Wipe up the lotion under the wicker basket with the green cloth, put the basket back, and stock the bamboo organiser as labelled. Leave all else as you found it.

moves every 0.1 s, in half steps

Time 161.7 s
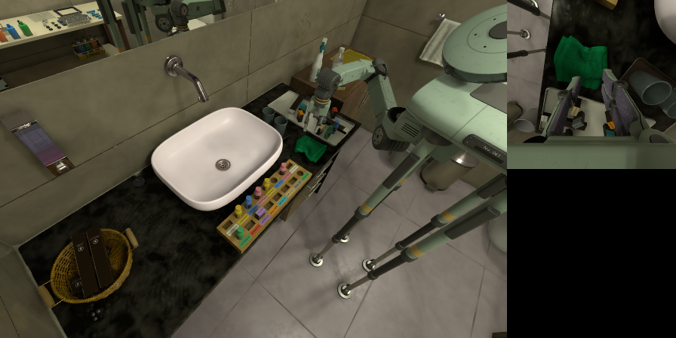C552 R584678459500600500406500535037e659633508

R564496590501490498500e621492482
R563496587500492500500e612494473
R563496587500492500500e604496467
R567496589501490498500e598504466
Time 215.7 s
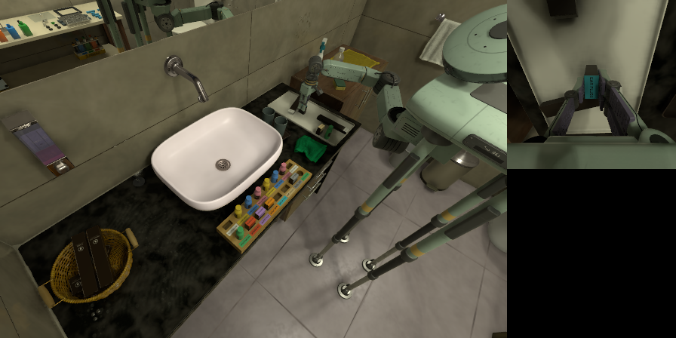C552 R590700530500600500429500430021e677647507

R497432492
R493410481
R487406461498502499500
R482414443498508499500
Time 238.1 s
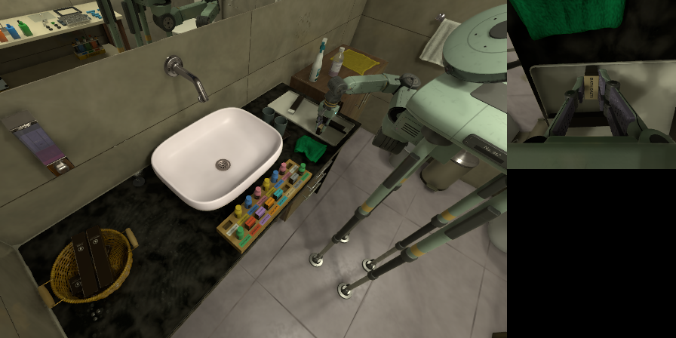C552 R607702485500600500429500570021e696644499

hold
R500484500
R498464499
R492436494
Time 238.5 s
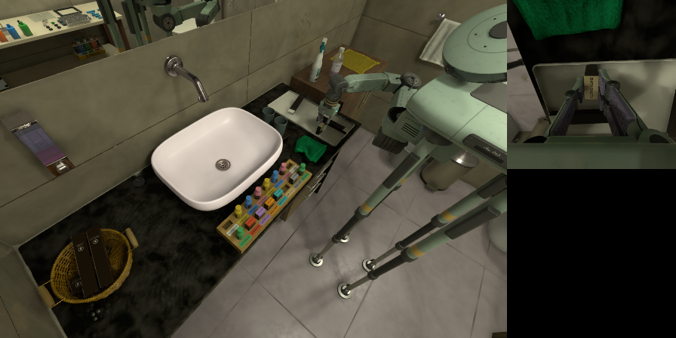C552 R607698485500600500429500570021e696642499

R483416483
R464418468
R445430452503500499500
R431456439504498500500
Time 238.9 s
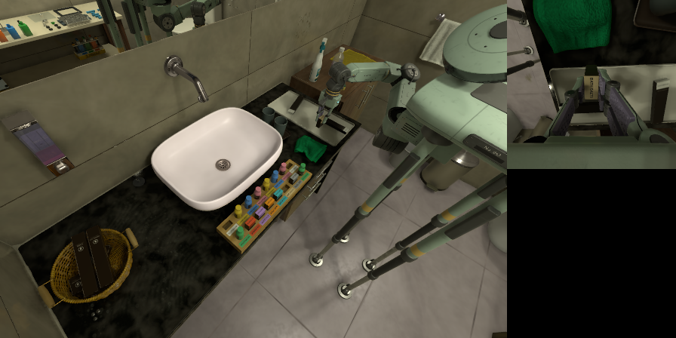C552 R600682479500600501429499570021e687631501

R425476430505498503500
R430490423504498502500
R435494417504498502500e391478511
R439494409504500502500e381492509
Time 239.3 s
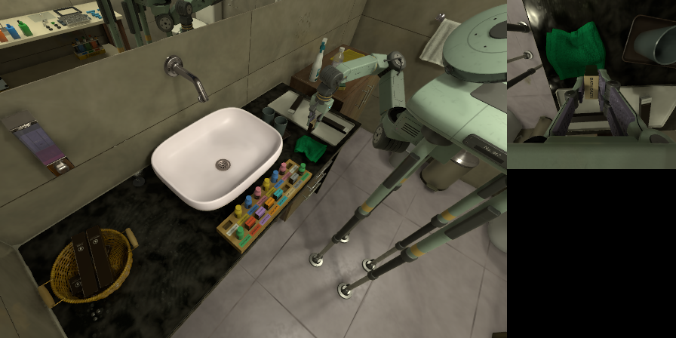C552 R585678463500600505428496569021e664622504

R445492406504500502500e375504503
R451492406504498502500e377502493
R452494405505498503500e380488479
R453494403505498503500e375496470
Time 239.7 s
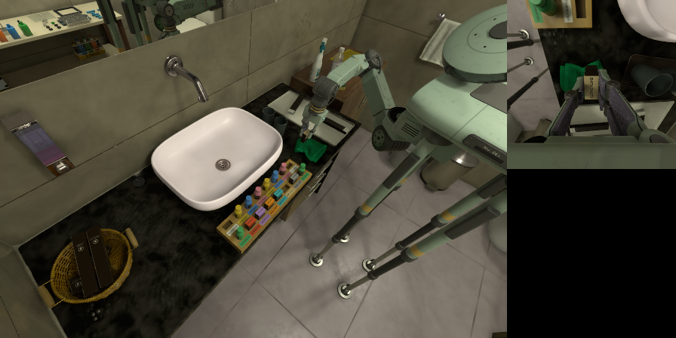C552 R574676442499600509427493568021e637621502

R454492401504498502500e378494459
R458492401504498502500e387484445
R459494404504498502500e388500441
R458494401504498502500e392502434
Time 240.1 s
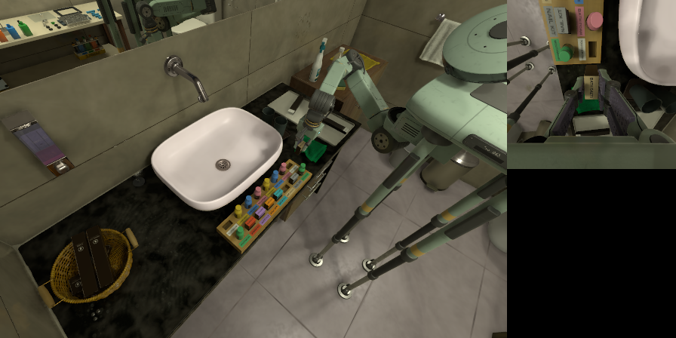C552 R564675421498599513426490567021e611620491

R460498402504498502500e408488424
R462504403505500503500e418480415
R461514404505498503500e415506416
R464526417504498502500e421532428
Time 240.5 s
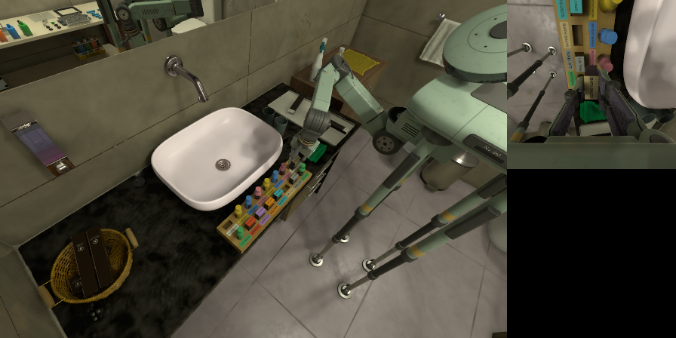C552 R556676399497598517426486566021e590618473

R471540434e441534442
R479554450501500503500e459530456
R486562465
R492554483
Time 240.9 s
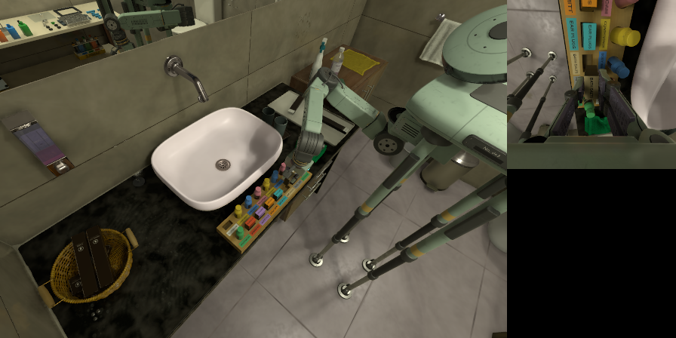C552 R551687388497598519426485565021e580625462

R498542495
R500522500
hold
hold
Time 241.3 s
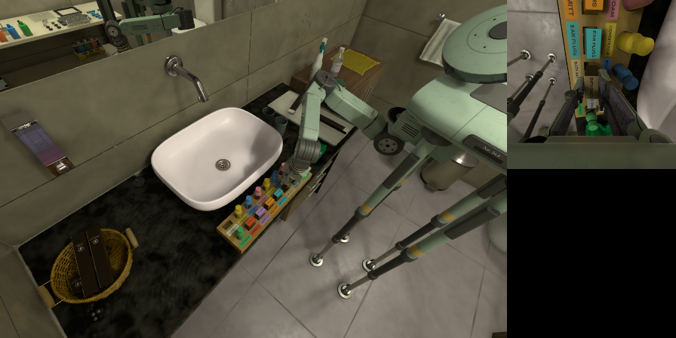C552 R550692387496598518426485565021e579628462

hold
hold
hold
R500508500501500498500
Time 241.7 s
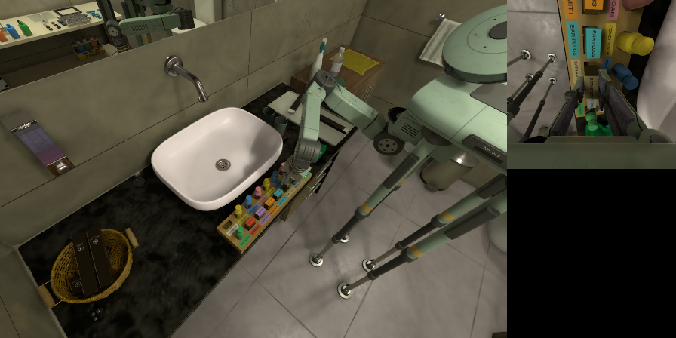C552 R550692387496598518426485565021e579628462

R500514500
R499514497
R501508494
R501504494
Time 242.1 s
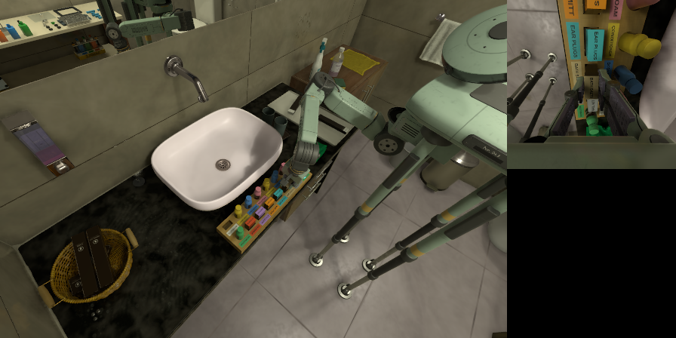C552 R550695386497598519426485565021e578629461

R499504497498500499500
R497508505490500498500
R498510510479500497500
R499512513475500497500
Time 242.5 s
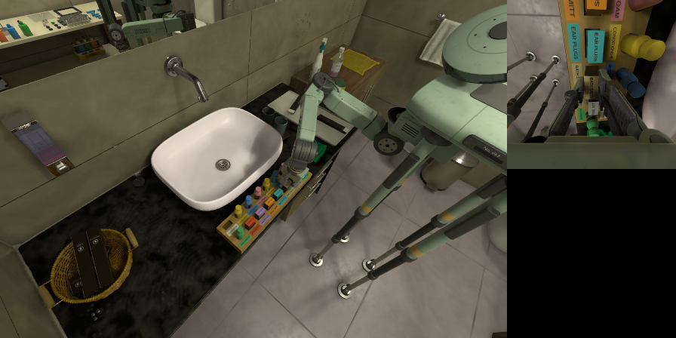C552 R550696387498599511426491566021e580632466

R499516513476500495500
R499518506486500496500
R501516503
R500510500
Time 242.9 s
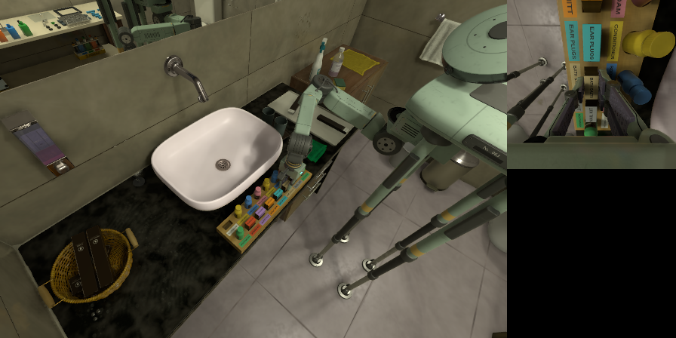C552 R550700389501600500425500567021e583638473

hold
hold
hold
hold
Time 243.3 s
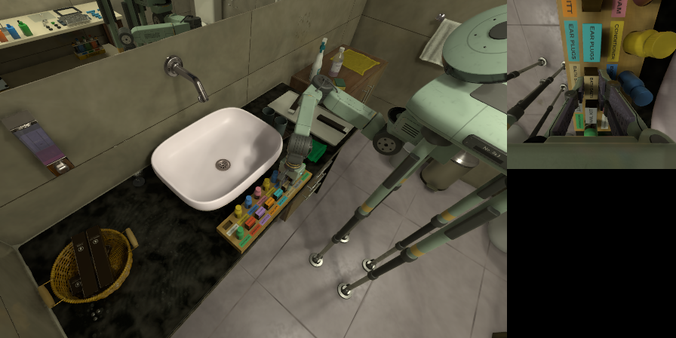C552 R550700389501600500425500567021e582638473

R500502500500500500516
hold
hold
hold
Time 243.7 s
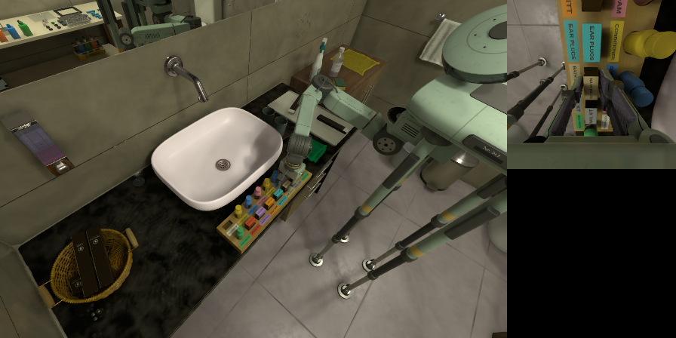C552 R550701389501600500425500567032e582638473

hold
hold
hold
hold
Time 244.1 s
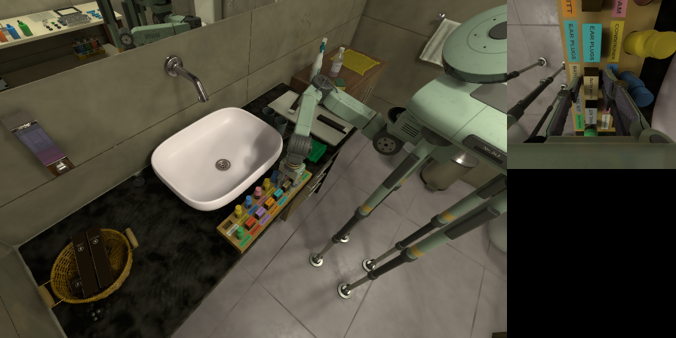C552 R550701389501600500425500567037e582638473

R500482500500500500512
R501462503
R502434510
R505414522
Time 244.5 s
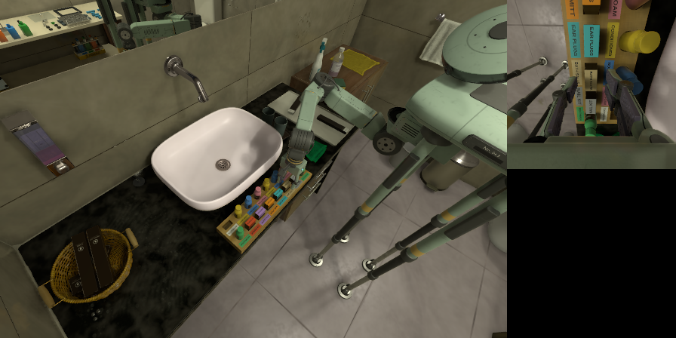C552 R550693390501600500425500566049e584634473

R507412545
R512424569503498499500
R516444589504496497500
R519462601506494496500
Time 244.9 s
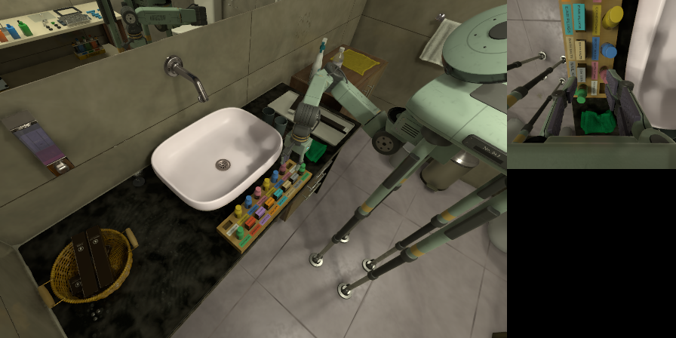C552 R553676403501600501424500565049e594627481

R520480609507494494500e561512559
R520494609507494494500e561520557
R521500611507494494500e577498553
R522502609506496496500e587480545
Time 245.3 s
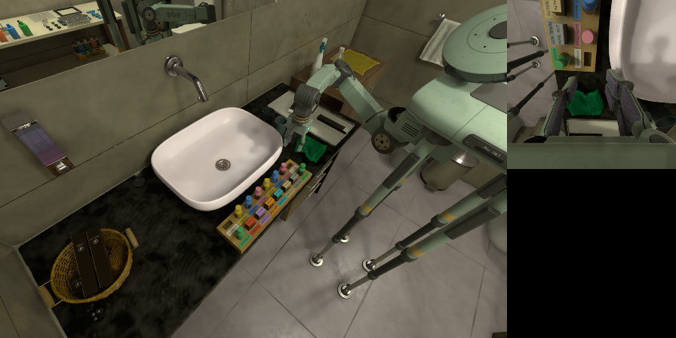C552 R557674426504600505421500562049e608629494

R522504609506496496500e584492542
R521506611504494495500e578504536
R521504611504494495500e582486527
R520504609506496496500e578484521
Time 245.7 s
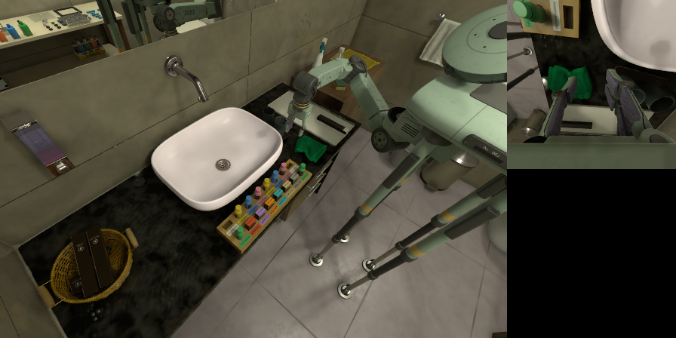C552 R561674450506599508419500559049e627627502

R522502609506496496500e570500520
R522504609506496496500
R520504609506496496500e562494509
R520504609506494496500e564478501
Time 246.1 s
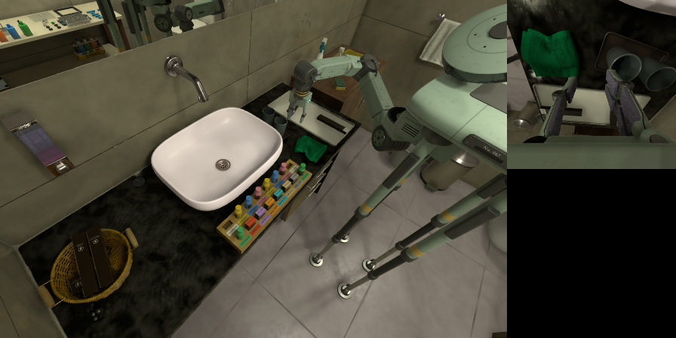C552 R566675474509599512417500556049e641627505

R520502609505494498500e555488501
R519502610505496498500
R519504610506496496500
R521504607506494496500
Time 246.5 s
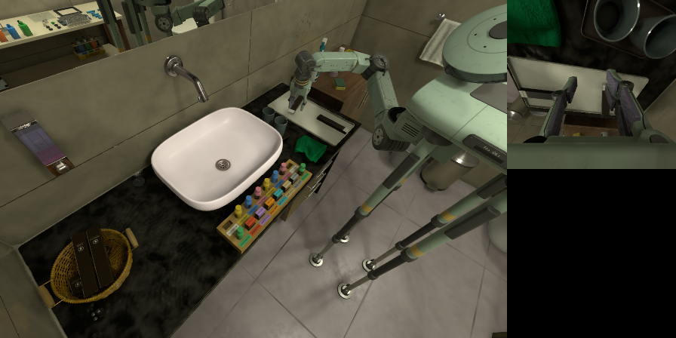C552 R570676497510598516415500553049e652627506

R520506609506494496500
R520510609508494497500
R519520606508494497500
R518530599508494497500
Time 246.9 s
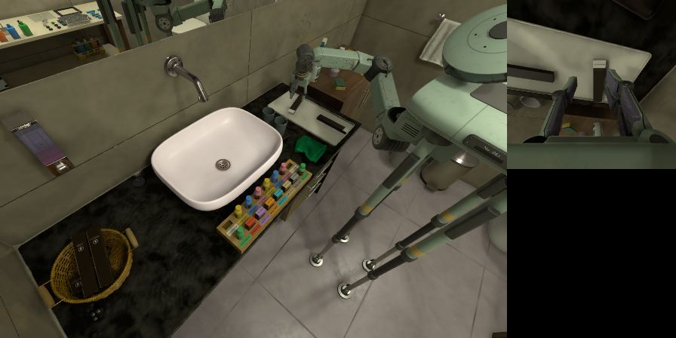C552 R575678521512597520413500549049e657629507

R514546584
R512560565
R506558538
R500544513
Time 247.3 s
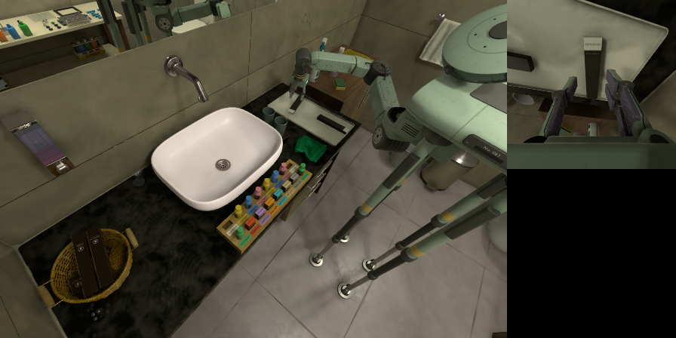C552 R578689535513597522412500548049e659635508

R498522499
R497508496
hold
hold
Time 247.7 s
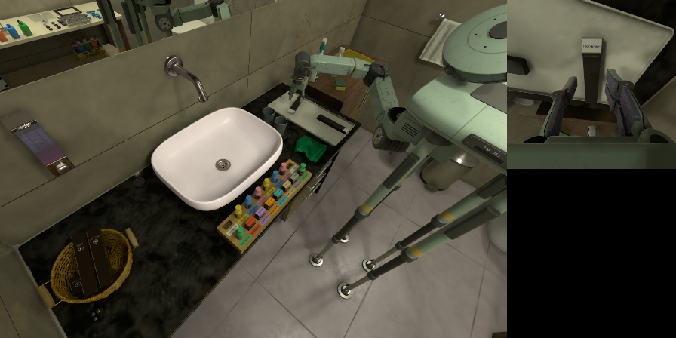C552 R577692535512597523412500548049e659636509

hold
hold
hold
hold
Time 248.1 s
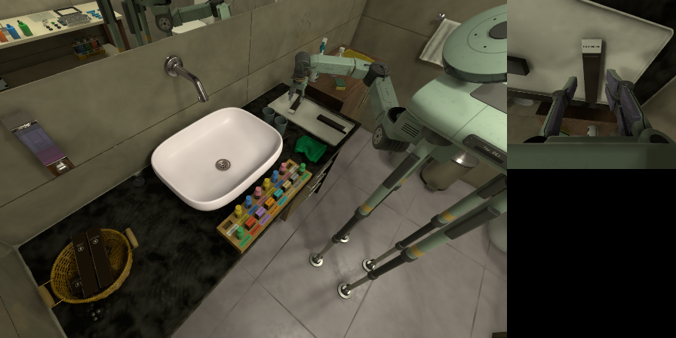C552 R577692535512597523412500548049e659636509

hold
R499516502
R499534502
R500552500
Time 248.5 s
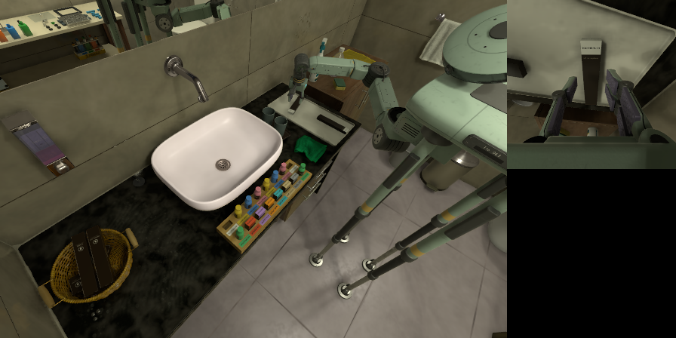C552 R577696536512597523412500548049e659638509

R500560500
R500554500
R500542500
R500522500
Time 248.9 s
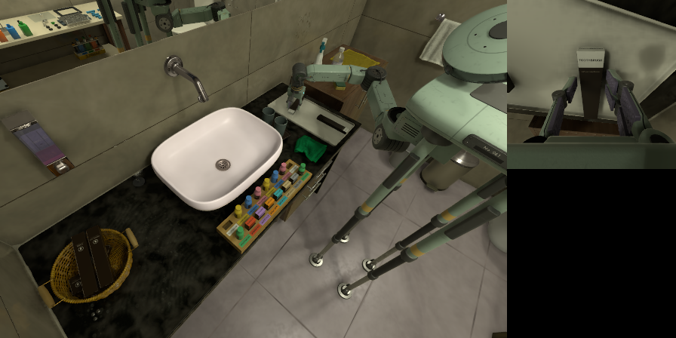C552 R577707536512597523412500548049e659643510

hold
hold
hold
R500500500500500500484
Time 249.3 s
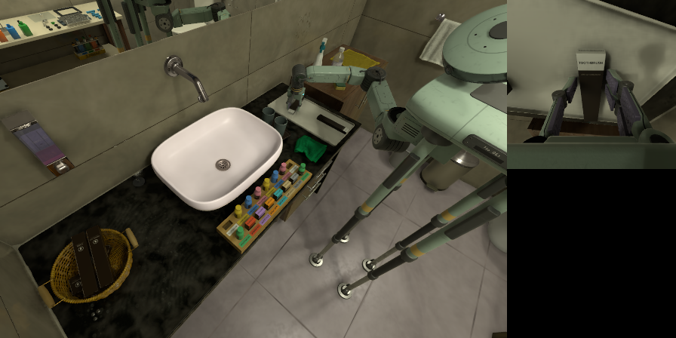C552 R577708536512597523412500548049e659644510

hold
hold
hold
hold
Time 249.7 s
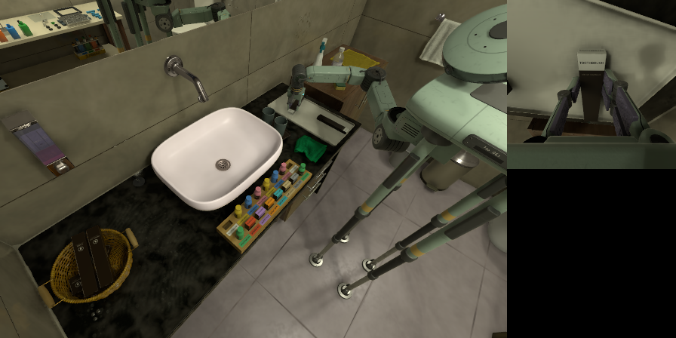C552 R577708535512597523412500548037e659644510

hold
R500500500500500500496
hold
hold
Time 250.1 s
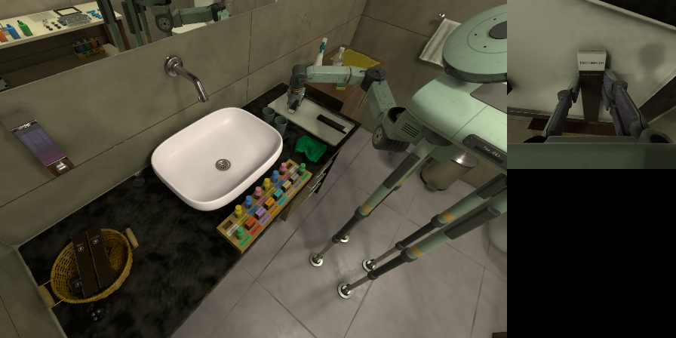C552 R577708535512597523412500548036e659644510

hold
hold
R500484500
R498464499
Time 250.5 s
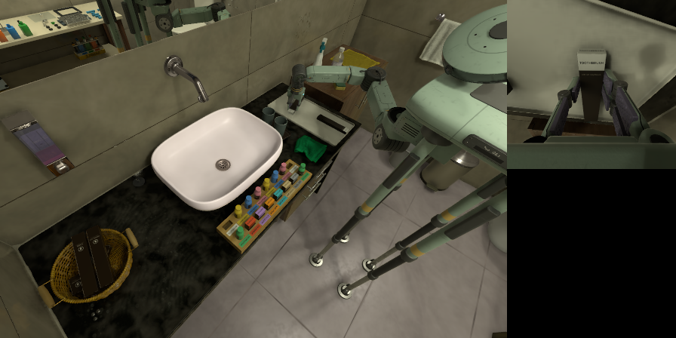C552 R577708535512597523412500548036e659643510

R496434494
R493412486e492464494
R488402470
R480408453500502500500
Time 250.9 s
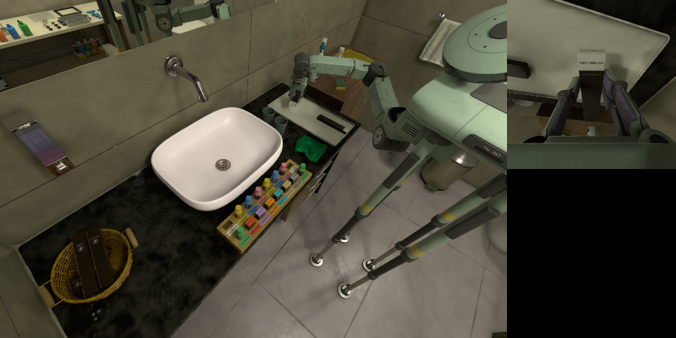C552 R576690532512597523412500548036e658636508

R472422441501512507500
R468436432503524517500
R463450423502528523500
R458458414502528523500
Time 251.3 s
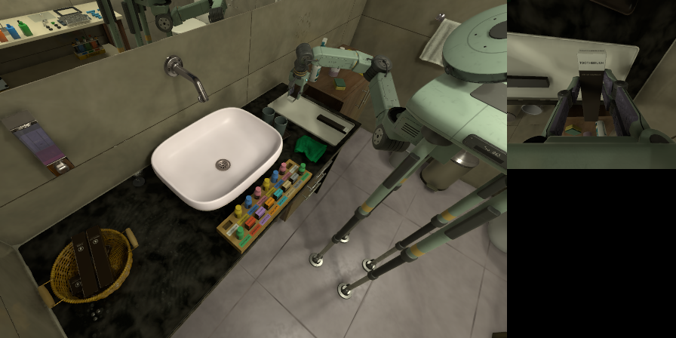C552 R569675518505597524421489560036e655628506

R457468407503528521500
R456476405503526521500
R454478401501526521500
R454478401501526521500
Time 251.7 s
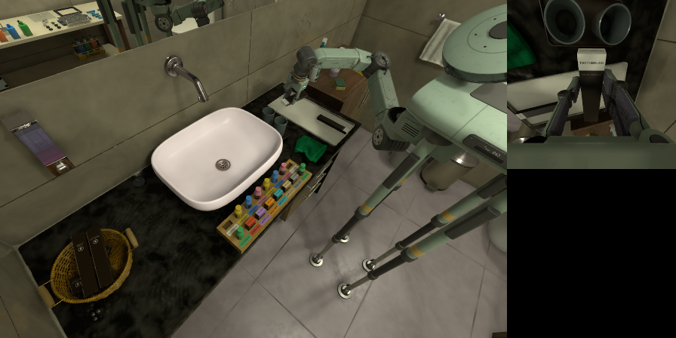C552 R561670500496596526434478572036e649623504

R454480404502526519500
R454480404502524519500
R456478405501524521500e440482481
R454478401503526521500e426500483
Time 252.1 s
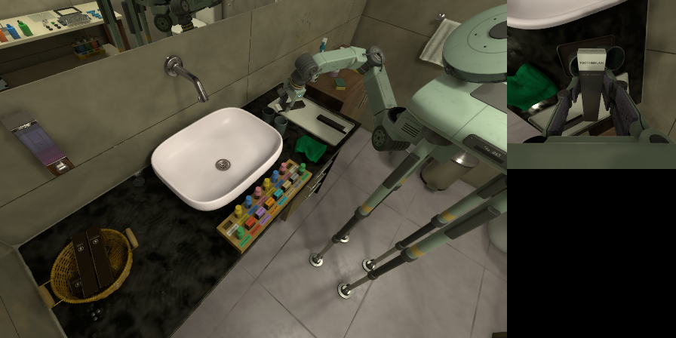C552 R550664476486594530455467583036e637617500

R454478401503526521500e419496475
R454480401504524520500e422478464
R456478405504524520500e419484460
R456478405501524521500e414498458
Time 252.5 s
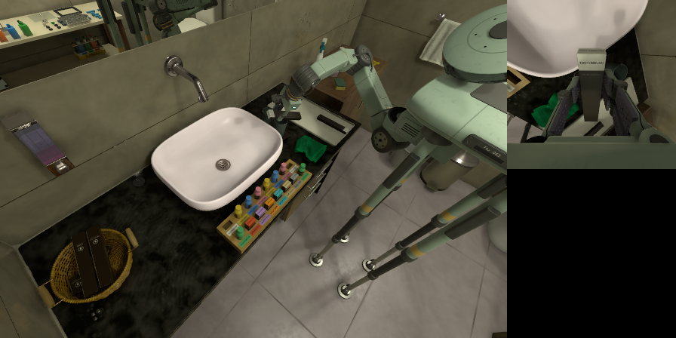C552 R540660455478591537477459588036e620615493

R454480404501524522500e420492449
R455480406500522524500
R454476401497520530500e436480439
R454478404495518531500e432506448
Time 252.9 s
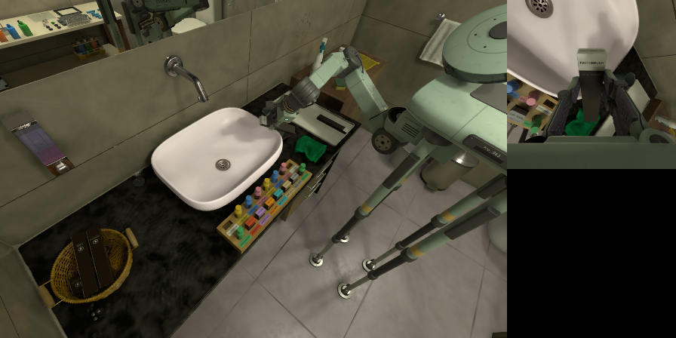C552 R530655434469586541500457590036e604611481

R454480404492518532500e432510442
R454480404492518532500e445496434
R455476402494516532500e451486426
R455476402494516532500
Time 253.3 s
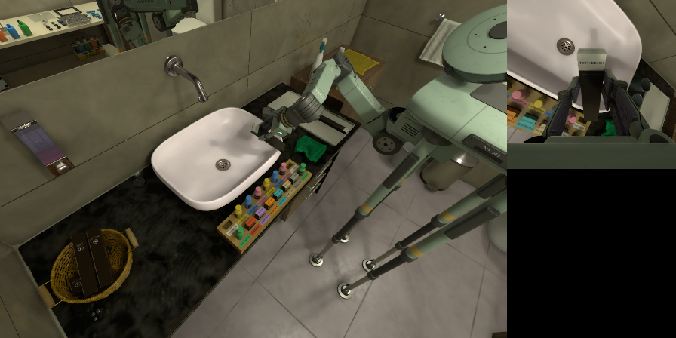C552 R522651415457580541520464591036e590611466

R454480404494518532500
R454480404495518531500
R456478405495516531500
R456476405494516532500
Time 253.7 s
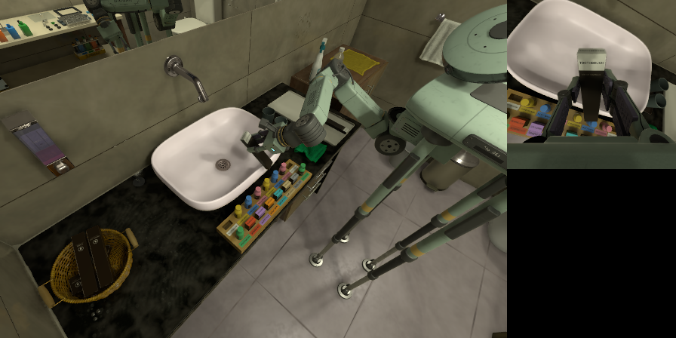C552 R511646391444569545541476588036e581609446

R454478404494516532500
R454480406494516532500
R455486406495516535500
R460494415496516533500
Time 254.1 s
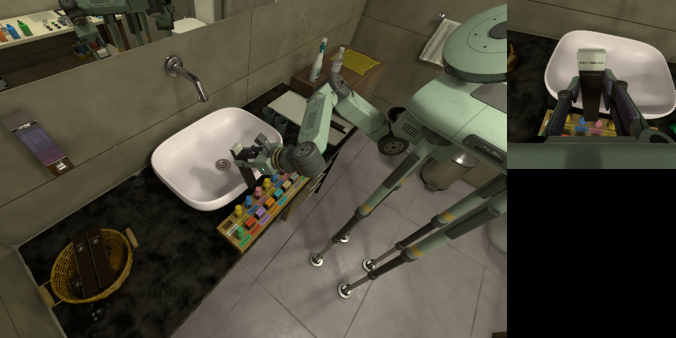C552 R501641371435557550556492582036e576611423

R465506424494518532500
R469518435494516532500
R471532444497512525500
R475544453498508514500
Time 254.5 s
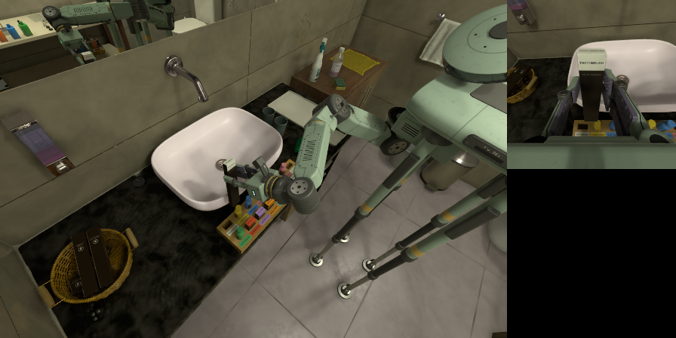C552 R494645356431544557566508575036e574618404

R480558462498504508500
R483570470
R490576480
R496574489
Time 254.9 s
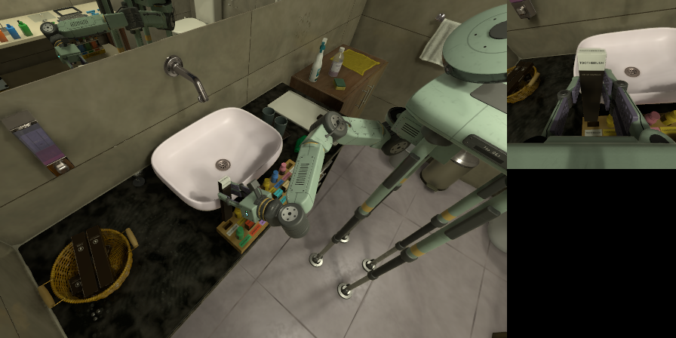C552 R491659349430542558567511573036e572628395

R497562496e495522497
R498544499
R502522501
R502508501
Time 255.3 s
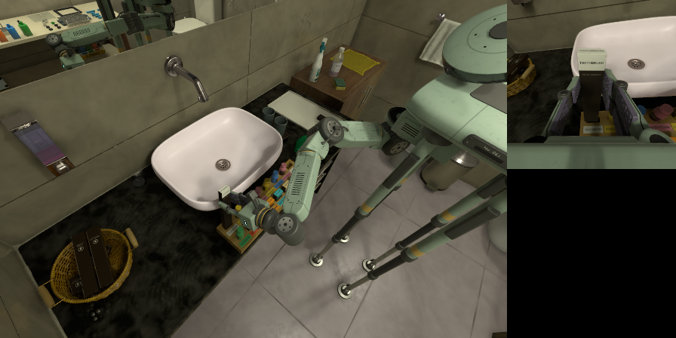C552 R491669348430542558567511573036e571632395

hold
hold
hold
hold
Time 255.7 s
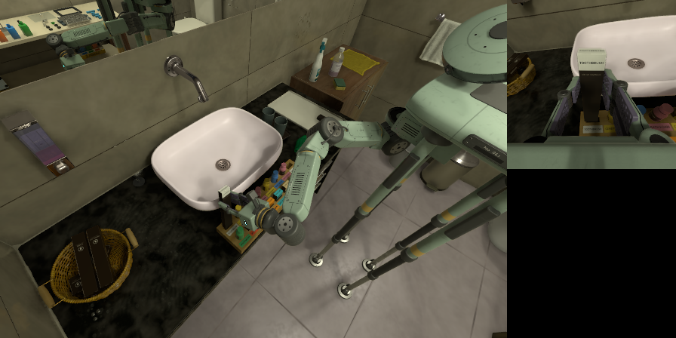C552 R491669348430542558567511573036e571632395

hold
R501508498
R501516498
R500514504
